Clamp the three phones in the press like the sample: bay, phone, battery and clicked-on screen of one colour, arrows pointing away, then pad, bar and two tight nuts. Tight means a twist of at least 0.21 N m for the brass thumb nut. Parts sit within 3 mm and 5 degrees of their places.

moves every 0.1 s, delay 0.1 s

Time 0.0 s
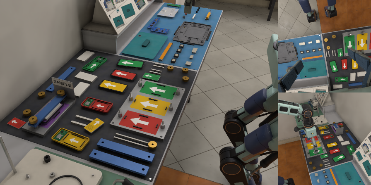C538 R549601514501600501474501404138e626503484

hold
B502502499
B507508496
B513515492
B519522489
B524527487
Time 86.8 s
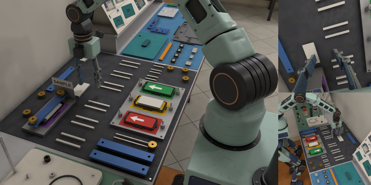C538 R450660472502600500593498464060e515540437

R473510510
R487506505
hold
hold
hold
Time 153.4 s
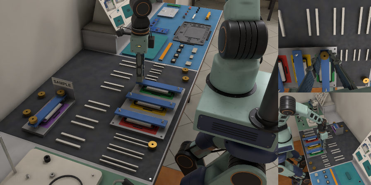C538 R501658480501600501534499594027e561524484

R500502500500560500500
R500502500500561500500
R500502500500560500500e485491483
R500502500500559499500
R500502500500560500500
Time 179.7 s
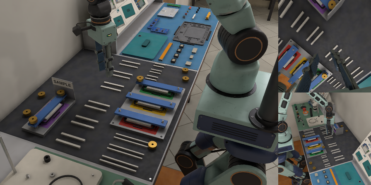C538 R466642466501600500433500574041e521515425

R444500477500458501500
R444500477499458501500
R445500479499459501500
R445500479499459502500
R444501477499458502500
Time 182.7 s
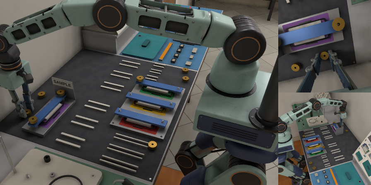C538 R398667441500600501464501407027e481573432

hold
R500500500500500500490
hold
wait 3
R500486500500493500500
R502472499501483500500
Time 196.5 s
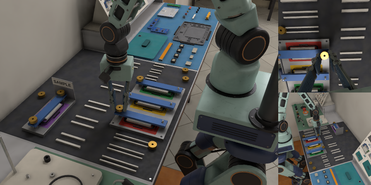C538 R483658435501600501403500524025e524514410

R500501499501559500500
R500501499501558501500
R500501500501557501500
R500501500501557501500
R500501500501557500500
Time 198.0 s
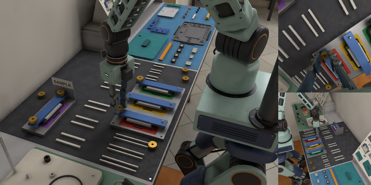C538 R483658434500600501564499577029e522523388

R500500501500452499500
R500499501500443499500
R499499500500441500500
R500500500500442500500
R501500500500443499500
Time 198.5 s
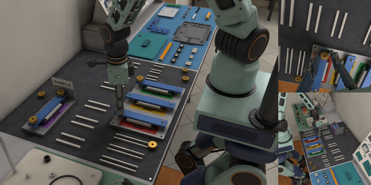C538 R483658434501600501476499597035e523518398

R500500500500443499500
R499499500499442500500e502494518
R500500500499442500500
R501500500500442499500
R500500500500442499500
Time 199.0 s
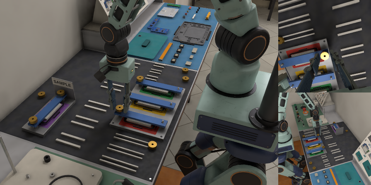C538 R483658434501600501401501513035e524514411

R499499500500443500500
R500500500499442500500
R501500500499442499500
R500500501500442499500
R500500500500442500500
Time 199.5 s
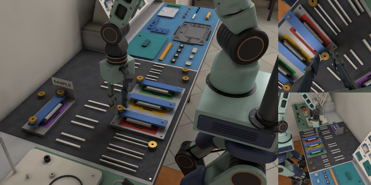C538 R483658435501600501434501425035e525513419

R500500500500442500500
R500500500500442500500
R500500500500443499500
R500500500500444499500
R500500500499443500500
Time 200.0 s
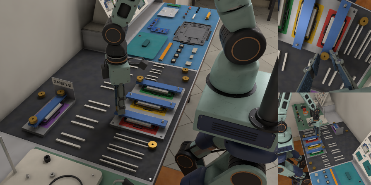C538 R483658435501600502545501411035e526512429

R500500500499442500500
R500499500500442500500
R500500500500443500500
R501500500500441499500e502502514
R501500500500443499500
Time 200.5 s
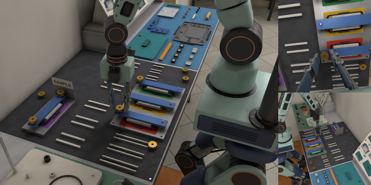C538 R483658435500600501599500488035e527512437

R500500500500442500500
R500500501499442500500
R500500500499442500500
R500500500500446500500
R500500500500467500500
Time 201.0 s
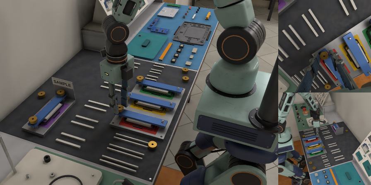C538 R483658435501600501549499587035e529514448

R500500500500488500500
hold
hold
hold
R500500500500504500483
R500500500500511500500
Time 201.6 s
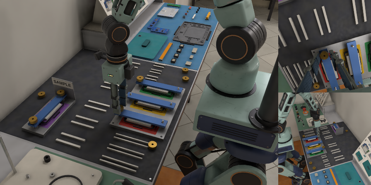C538 R483658435501600501539499592035e529515449

R500500500500530500500
R500500501500548500500
R500500501500556500500
R500500501500558500500
R501500501501559500500
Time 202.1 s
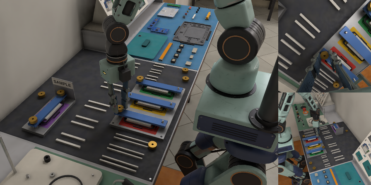C538 R483658435501600500586499551027e528513443

R501500501501558500500
R501500501501559500500
R501500501500558500500e497498480
R501500501500558500500
R501500501501558499500
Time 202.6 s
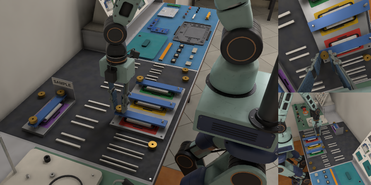C538 R483658435500600500584500446026e527512434

R502500501501559499500
R502500501500558500500
R502500501500558500500
R502500500500559500500
R502500500501558499500
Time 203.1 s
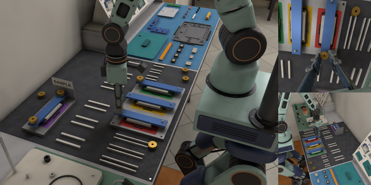C538 R483658435500600500481500402026e526512424

R502500500500559499500
R502501500500559500500
R501501500501559500500
R501501499501559500500
R501501499500559500500
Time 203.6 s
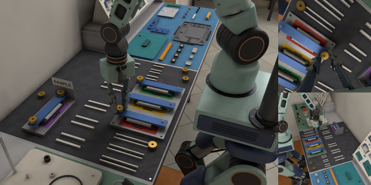C538 R483658435500600501408501462026e525513416

R501501499500558500500
R501501500500557500500
R501501500500558500500
R501501500500558500490
R501501500501558500500
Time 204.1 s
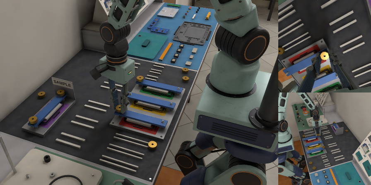C538 R483658434501600500432500573025e523516404

R501501500501558500500e497511473
R501501500501559500500
R501501500501559500500
R501501500501558500500
R501501500501554500500
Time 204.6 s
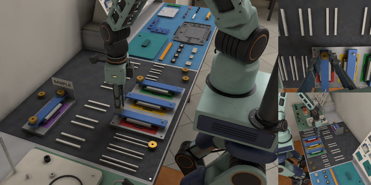C538 R483658434501600500523500597025e522521394

R501501500501533500500
R501501500501511500500
hold
hold
R500501500500496500514
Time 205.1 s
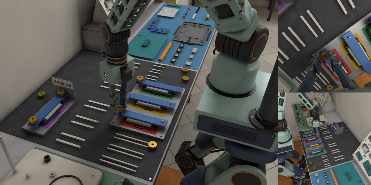C538 R483658434500600501568499573025e521524387

R500501500500489500510
R500501500500470499500
R500501500500451499500
R500501500500443499500
R500500501500442500500
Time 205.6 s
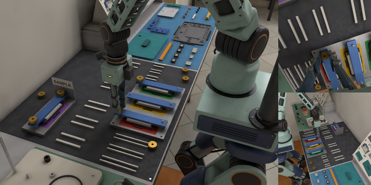C538 R483658434501600501533499595027e522521392

R500499501500441500500
R500499500500442499500
R499499500500442499500
R499499500499442500500
R500500500499443500500
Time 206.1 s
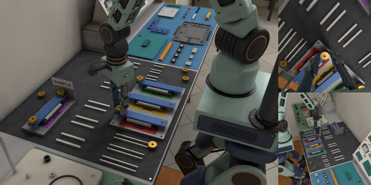C538 R483658434501600502430499572035e523516405

R500500500500443499500
R500500500500443499500
R500500500499443500500
R501500500499442500500
R500500500500442500500
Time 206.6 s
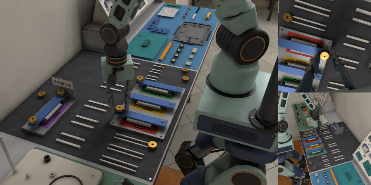C538 R483658435500600501407501462035e525513418

R500500500500442499500e501498512
R500500500500443499500
R500500500500443500500
R500500500500442500500
R500499500500442499500
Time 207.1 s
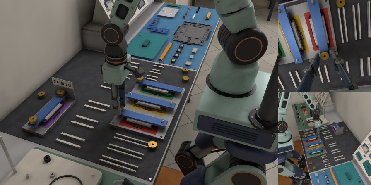C538 R483658435500600501479501402035e526512424

R500499500500442499500
R500500500499442500500
R501500500499443500500
R500500500500442500500
R500500500500442500500
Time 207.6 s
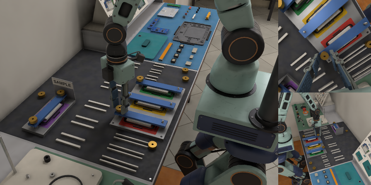C538 R483658435500600501578500437035e527512433

R500500500500443500500
R500500500500443500500
R501500500500444499500e501502514
R500500500500442499500
R500500500499442500500
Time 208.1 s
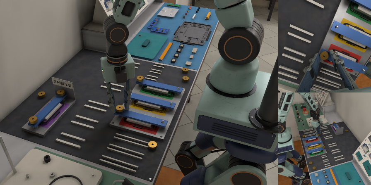C538 R483658435501600501592499540035e528513441

R500500501499447500500
R500500500500467500500
R500500500500489500500
hold
hold
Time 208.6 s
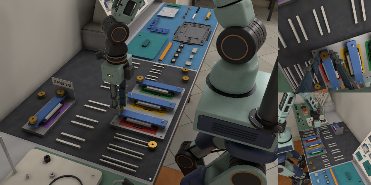C538 R483658435501600501541499591035e528515448

R500500500500504500483
R500500500500511500500
R500500500500530500500
R500500501500548500500
R501500501501556500500
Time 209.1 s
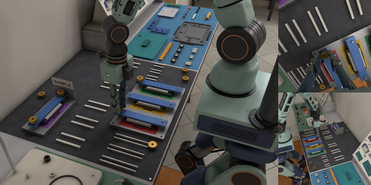C538 R483658435501600501560499580025e528514447

R501500501501558500500
R501500501501559500490
R501500501501557500500
R501501501500558500500
R501501501500558500500
